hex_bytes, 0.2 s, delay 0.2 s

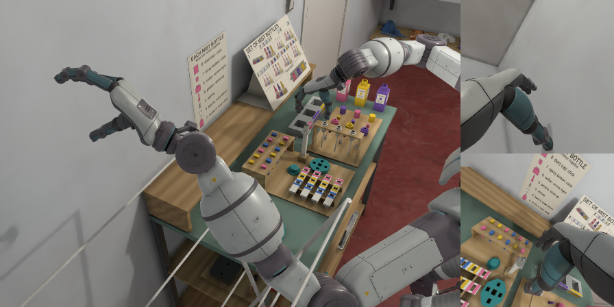R 292 910 1289, 1 100 0, -85 1 52, 92, tips 22 2 153, 33 113 155, 9 114 154. L -319 455 686, -97 18 17, 17 98 -10, 119, tips 21 14 152, 30 -130 154, 6 -130 154. Camera 1158, -2 65 76, 100 4 0

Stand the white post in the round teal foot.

7E681287E80080080080F8008598007FA79F8018007AB8007FE8007FF800800800000800800800800800800800800800
